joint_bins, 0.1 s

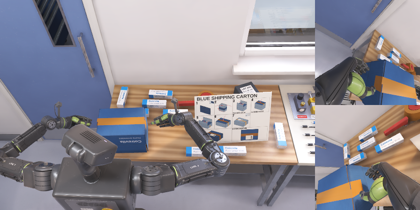R joints 51 64 -59 102 100 -47 77, 490 -183 993, -10 93 -36, 74 -17 -65, 50, tips 15 15 124, 21 79 126, 4 79 125, -12 79 122, -28 82 109. L joints 46 70 -57 111 92 -40 88, 472 190 1000, 1 -93 -35, -74 -25 62, 50, tips 15 -14 124, 21 -79 125, 4 -79 125, -12 -80 122, -28 -82 109. Torso joints 470. Base. Camera -433 -352 2331, 61 10 -79, 7 -100 -7

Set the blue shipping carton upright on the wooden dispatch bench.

115 122 134 115 155 128 115 132 128 128 128 128 128 128 128 128 128 128 128 128 128 128 128 114 121 135 114 164 128 107 132 128 128 128 128 128 128 128 128 128 128 128 128 128 128 128 128 128 128 128
